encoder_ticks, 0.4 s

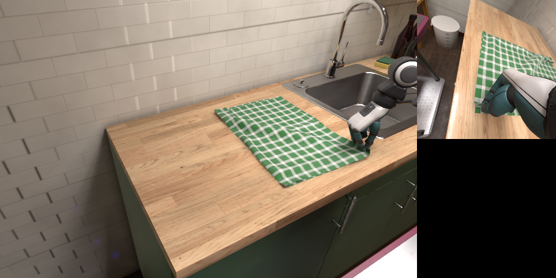R joints 83 47 94 139 -44 42 -20, 598 -108 31, -18 -21 -96, 44 86 -27, 0, tips 14 42 124, 17 52 126, 6 45 62, -10 43 56. Camera 214 649 555, 72 -40 -57, -49 -87 0
2993,2577,3118,3630,1548,2520,1816,0,14,42,124,17,52,126,6,45,62,-10,43,56

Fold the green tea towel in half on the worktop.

2988,2585,3109,3624,1552,2533,1810,0,16,60,117,20,34,118,7,45,62,-10,42,56
